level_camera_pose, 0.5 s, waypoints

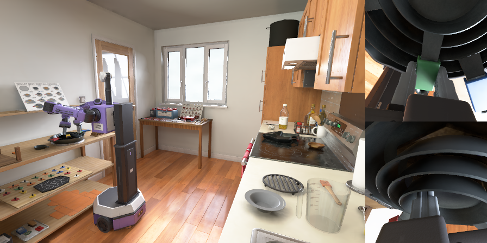R -1179 491 1909, 12 85 -52, 73 28 63, 0. L -1030 468 1921, 0 100 0, -13 0 99, 28. Base. Camera 574, 0 19 98, 100 0 0
R205623727512585448573528563000 L243617730500600500487500599028 B500500500

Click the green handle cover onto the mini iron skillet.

R205625727513585448573527563000 L242617730501600500487500599000
